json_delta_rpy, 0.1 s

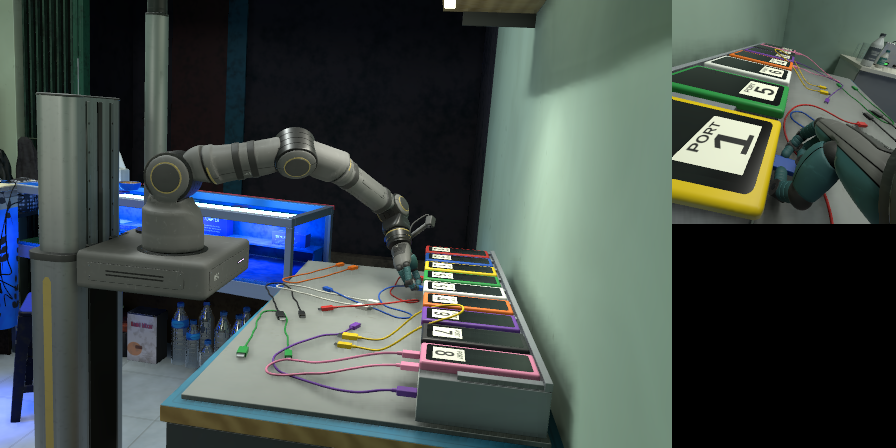R 592 129 881, 51 -8 -85, -24 -97 -5, 5, tips 11 27 90, 15 51 91, 5 38 53. Base. Camera 618 -1233 1250, -16 97 -17, 98 17 6

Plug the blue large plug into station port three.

{"arm": {"position": {"x": -3.3, "y": -0.3, "z": -0.2}, "rotation": {"roll": -0.4, "pitch": 0.3, "yaw": 2.1}, "grip": 0.09, "index": {"index_x": 0.0, "index_y": 1.0, "index_z": 0.0}}}
